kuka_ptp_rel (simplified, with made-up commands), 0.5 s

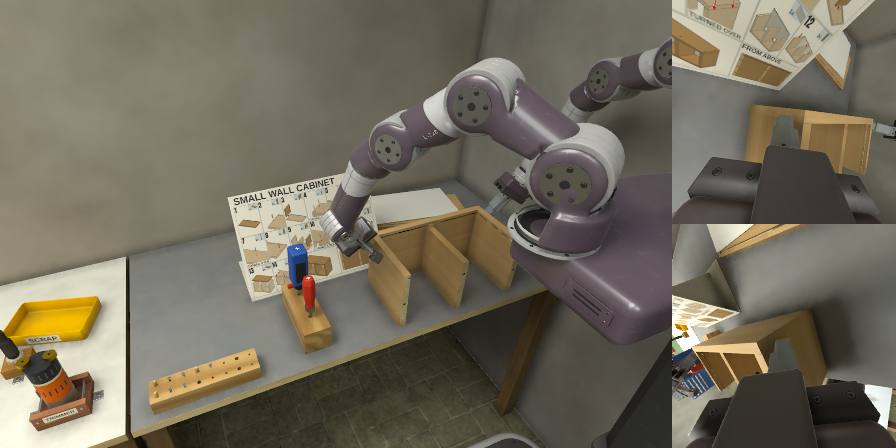R joints 7 62 43 53 68 37 -58, 516 -120 964, 16 54 -82, -14 -81 -56, 0. L joints 32 62 53 41 73 46 -90, 509 288 966, 44 -54 -72, -5 -81 58, 0. Torso joints 964. Base. Camera -299 679 1659, 77 -29 -57, -36 -93 -2

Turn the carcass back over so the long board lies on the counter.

R: PTP_REL {A1 2.14, A2 -16.42, A3 22.96, A4 6.49, A5 17.47, A6 -2.36, A7 -23.98}
L: PTP_REL {A1 8.26, A2 -11.53, A3 15.63, A4 7.29, A5 3.83, A6 -0.17, A7 -16.52}
